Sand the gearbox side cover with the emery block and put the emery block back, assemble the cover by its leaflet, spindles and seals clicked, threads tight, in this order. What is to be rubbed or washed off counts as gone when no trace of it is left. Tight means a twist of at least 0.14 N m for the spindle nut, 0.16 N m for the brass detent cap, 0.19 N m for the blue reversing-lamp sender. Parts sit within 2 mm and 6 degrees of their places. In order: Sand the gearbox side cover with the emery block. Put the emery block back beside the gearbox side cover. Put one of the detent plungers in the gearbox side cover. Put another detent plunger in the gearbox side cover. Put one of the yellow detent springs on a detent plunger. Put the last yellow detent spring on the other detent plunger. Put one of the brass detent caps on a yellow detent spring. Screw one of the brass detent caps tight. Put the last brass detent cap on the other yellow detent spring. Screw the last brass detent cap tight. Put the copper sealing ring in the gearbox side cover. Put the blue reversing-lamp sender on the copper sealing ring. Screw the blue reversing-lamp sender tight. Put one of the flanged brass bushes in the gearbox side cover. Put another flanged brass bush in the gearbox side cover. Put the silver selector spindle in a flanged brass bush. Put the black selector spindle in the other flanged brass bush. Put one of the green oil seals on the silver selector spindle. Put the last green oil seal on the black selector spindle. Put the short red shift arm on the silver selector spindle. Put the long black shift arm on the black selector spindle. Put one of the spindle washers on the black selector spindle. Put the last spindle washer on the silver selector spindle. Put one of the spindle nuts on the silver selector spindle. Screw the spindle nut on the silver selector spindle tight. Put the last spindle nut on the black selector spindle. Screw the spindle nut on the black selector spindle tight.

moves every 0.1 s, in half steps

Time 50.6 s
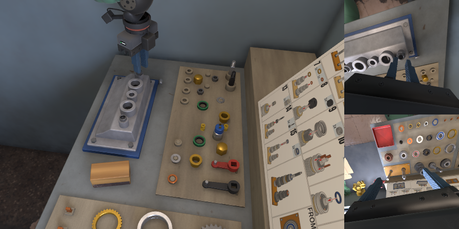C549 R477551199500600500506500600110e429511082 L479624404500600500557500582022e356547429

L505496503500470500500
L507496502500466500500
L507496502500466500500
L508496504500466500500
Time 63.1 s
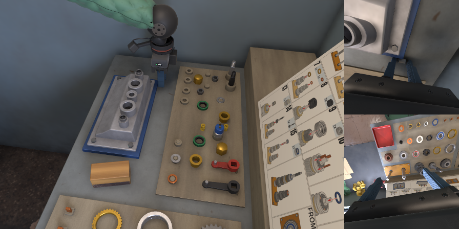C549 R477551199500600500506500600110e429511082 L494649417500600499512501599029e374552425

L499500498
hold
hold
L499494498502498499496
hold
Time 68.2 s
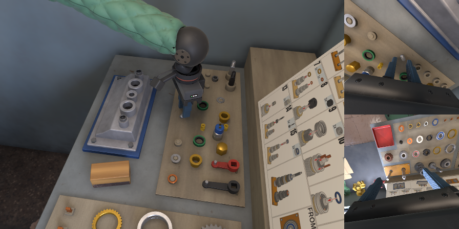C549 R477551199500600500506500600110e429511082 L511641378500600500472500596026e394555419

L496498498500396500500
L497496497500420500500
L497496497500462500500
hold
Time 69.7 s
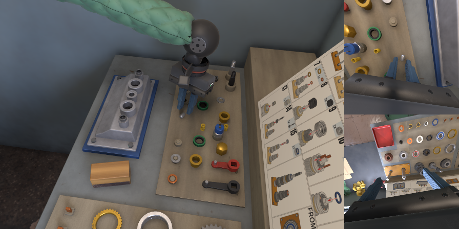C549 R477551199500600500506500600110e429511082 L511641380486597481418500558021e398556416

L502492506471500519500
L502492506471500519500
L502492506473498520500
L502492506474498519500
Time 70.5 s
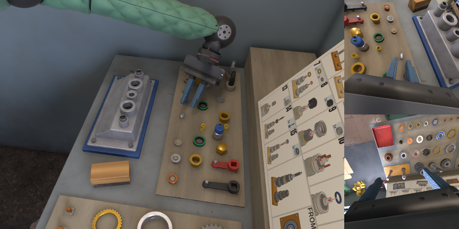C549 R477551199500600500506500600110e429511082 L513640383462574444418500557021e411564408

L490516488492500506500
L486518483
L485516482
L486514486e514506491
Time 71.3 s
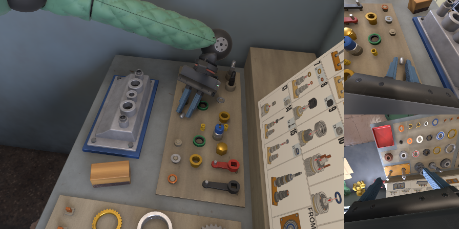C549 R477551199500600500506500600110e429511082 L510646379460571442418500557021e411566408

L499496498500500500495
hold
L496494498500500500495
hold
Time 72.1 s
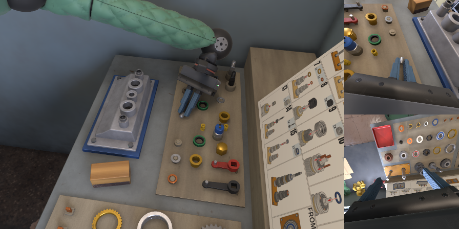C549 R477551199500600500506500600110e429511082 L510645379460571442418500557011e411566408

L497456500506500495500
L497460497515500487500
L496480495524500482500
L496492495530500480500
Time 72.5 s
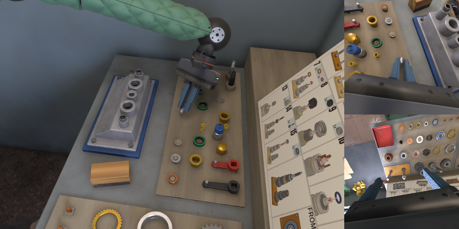C549 R477551199500600500506500600110e429511082 L510639379467582453418500557011e406562412

L497496497532500479500
L497500497532500479500
L496500498530500477500
L497498497529500478500
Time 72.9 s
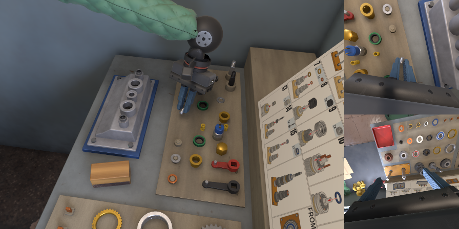C549 R477551199500600500506500600110e429511082 L510640379482595474418500557011e399558416

L497496500529500478500
L497498497530500480500
L496498498532500479500e497488503
L497496497530500477500
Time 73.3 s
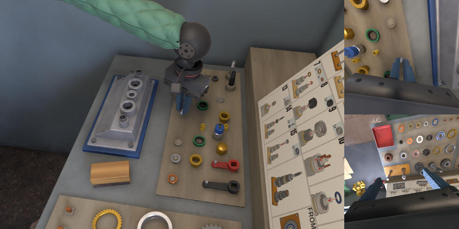C549 R477551199500600500506500600110e429511082 L509640379497600496418500557011e394555418

L499494498530500477500
L499494498532500479500
L497494497532500479500
L496494498530500477500
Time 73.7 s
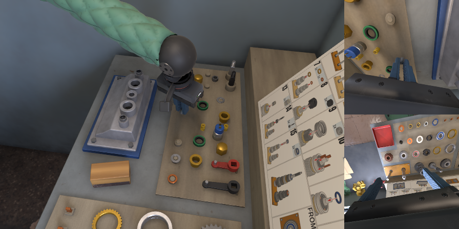C549 R477551199500600500506500600110e429511082 L509640378513597519418500557011e391554420

L496494498529500478500
L497494497530500480500
L497494497532500479500
L496494495530500477500
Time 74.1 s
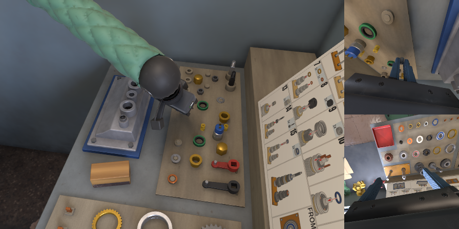C549 R477551199500600500506500600110e429511082 L509639378528587540418500557011e390555420

L496494495530500480500
L497500497530500480500
L497504497526500481500
L496512498518500487500
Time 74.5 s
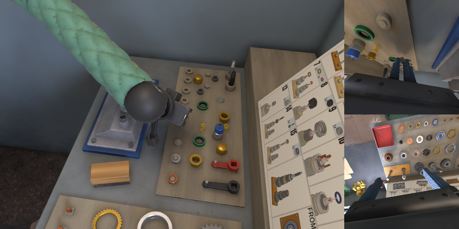C549 R477551199500600500506500600110e429511082 L509640378540573556418500557011e392557419

L496520498
L497518500503500497500
L499510498e519500492
Le519498492
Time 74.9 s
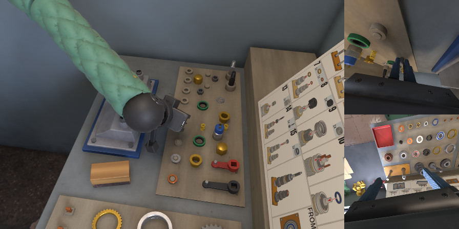C549 R477551199500600500506500600110e429511082 L509645378541570558418500557011e393558418

hold
L496498498
hold
hold
hold
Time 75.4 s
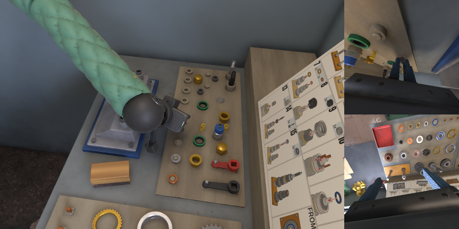C549 R477551199500600500506500600110e429511082 L509645378541570558418500557011e394558418

L499496498500500500512
hold
hold
hold
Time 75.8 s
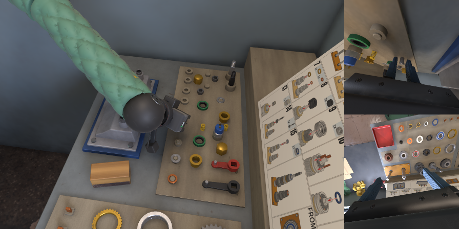C549 R477551199500600500506500600110e429511082 L509645378541571558418500557023e394558418

L492486491
L485470479
L480462473
L481466474
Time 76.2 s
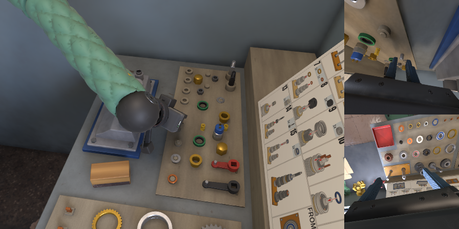C549 R477551199500600500506500600110e429511082 L506640374541571558418500557023e393557419

L486476483
L494488492
hold
hold
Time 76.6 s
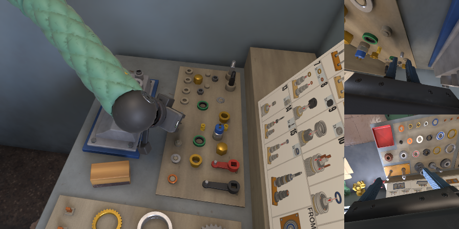C549 R477551199500600500506500600110e429511083 L505638372541571558418500557023e392557419

hold
L498496501493498504500
L500496503485498510500
L502496506478498514500
L504498507472496516500
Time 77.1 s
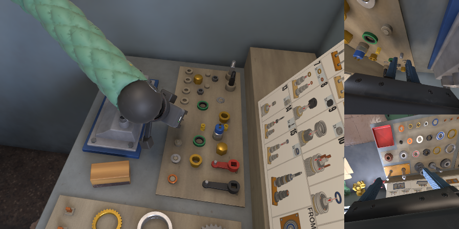C549 R477551199500600500506500600110e429511082 L505638373537577553417500556023e391556420

L505498509469496519500
L505496506469496519500
L505496506469494519500
L505496506469494519500
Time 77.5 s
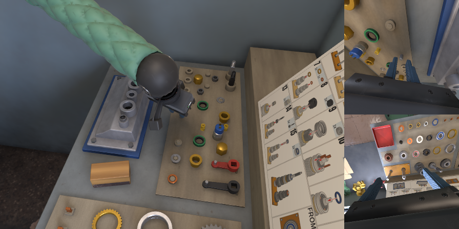C549 R477551199500600500506500600110e429511082 L507638375522592532415502553023e389554420

L504496505469496519500
L502494506471496519500
L502492506471494519500
L502494506473494518500e524498491
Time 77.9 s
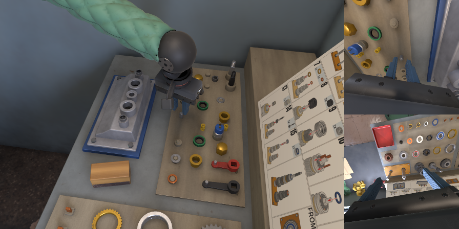C549 R477551199500600500506500600110e429511082 L508638377509599513413502550023e390554420

L503494503482496513500
L501492502489498509500
L499494498494500505500
hold
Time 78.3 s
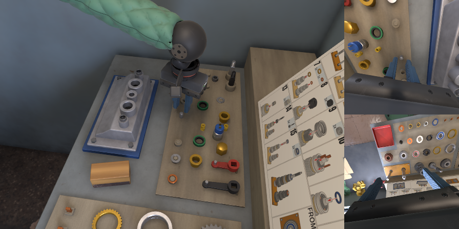C549 R477551199500600500506500600110e429511082 L509637377500600500412500547023e392553419

hold
hold
hold
L498516501
L500532506
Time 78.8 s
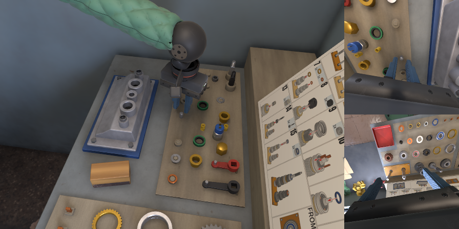C549 R477551199500600500506500600110e429511082 L509639378500600500412500547023e392554419

L498532504
L498522501
L499510498
hold
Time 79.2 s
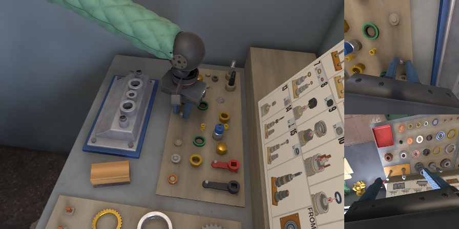C549 R477551199500600500506500600110e429511082 L509645379500600500412500547023e393556419

hold
L497496497500500500495
hold
L499496498500500500495
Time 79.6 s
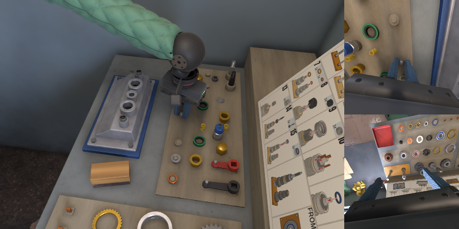C549 R477551199500600500506500600110e429511082 L509645378500600500412500547018e393556419

hold
L497496500502500499496
hold
L497494497
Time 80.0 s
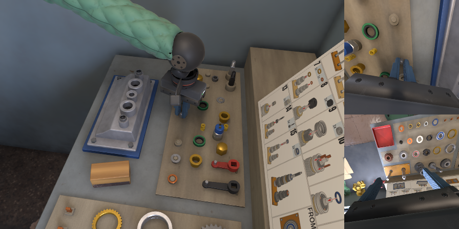C549 R477551199500600500506500600110e429511082 L509645378500600501412500547011e393556419

L499484498
L494474502500500500497
L476460518
L454448536
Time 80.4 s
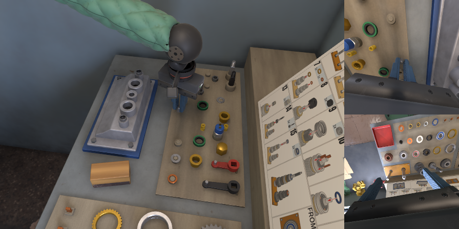C549 R477551199500600500506500600110e429511082 L506639381500600501412500547011e390554420

L440438547
L436436548
L436436548
L436436551
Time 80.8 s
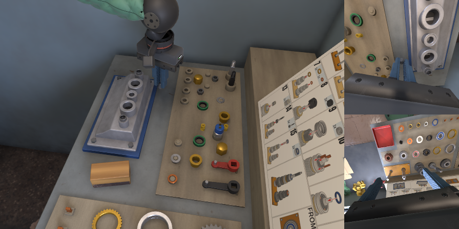C549 R477551199500600500506500600110e429511082 L492626392501600501412500548011e373549426

L439436551
L439440549
L444462545
L451488538
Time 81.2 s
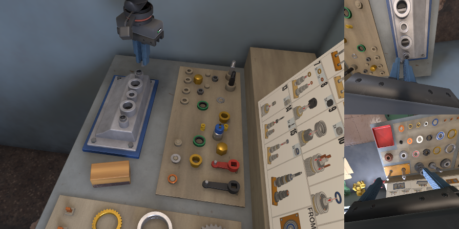C549 R477551199500600500506500600110e429511082 L480616403500600500412500548011e357546428

L471512522
L490520506
L499514498
hold
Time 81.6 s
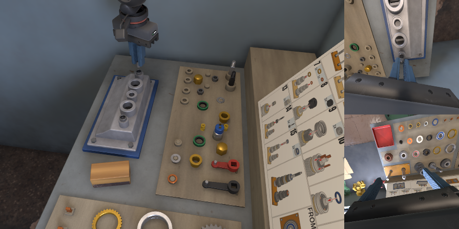C549 R477551199500600500506500600110e429511082 L478620405500600500412500547011e354545429

L497496497
hold
hold
hold
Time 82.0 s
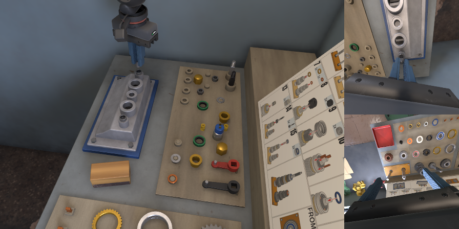C549 R477551199500600500506500600110e429511082 L477620405500600500412500547011e354545429

hold
hold
hold
L497508497
L498520494
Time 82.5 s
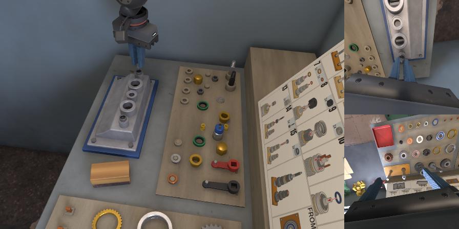C549 R477551199500600500506500600110e429511082 L477622404500600500412500547011e354545429

L499522496
L499518498
L497514500
L499512498
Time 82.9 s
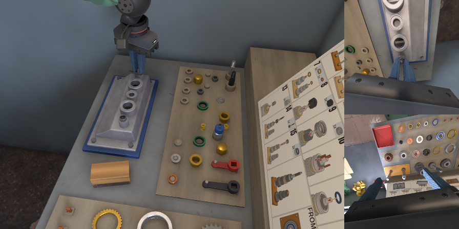C549 R477551199500600500506500600110e429511082 L477626404500600500412500547011e355546429

L499504498
hold
hold
L499502498500500500511
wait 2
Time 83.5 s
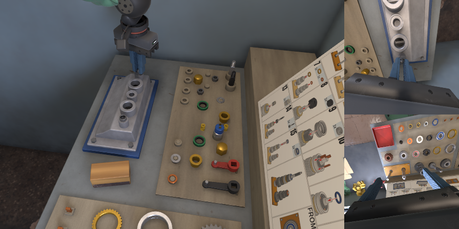C549 R477551199500600500506500600110e429511083 L477626404500600500412500547011e355546429

hold
hold
hold
hold
